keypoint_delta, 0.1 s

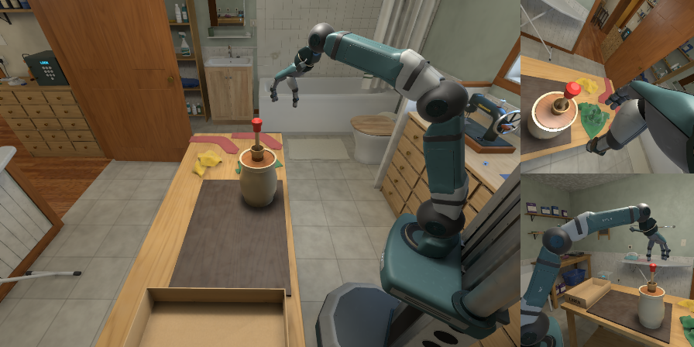R 85 332 840, 2 100 -1, -74 2 67, 76, tips 15 1 124, 21 92 125, 4 92 125. Camera 799, -1 62 78, 100 1 0

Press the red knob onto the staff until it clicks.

done
